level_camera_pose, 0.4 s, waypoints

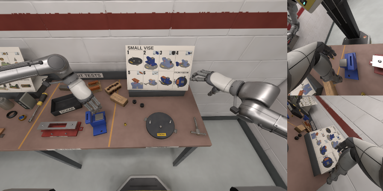R 296 439 432, -14 83 54, -68 -48 56, 104, tips 9 -10 133, 25 112 135, 7 113 135, -11 113 131. L -277 505 361, 4 99 15, -73 -7 68, 78, tips 11 -4 134, 25 -98 136, 6 -98 135, -11 -99 131. Base. Camera 663, 0 76 65, 100 0 0
R574610358486583554432452556104t500500500i500500500m500500500r500500500 L431626340504599515427493568078t500500500i500500500m500500500r500500500 B500500500

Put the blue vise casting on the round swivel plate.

L433631335501600502466499594078m500501500
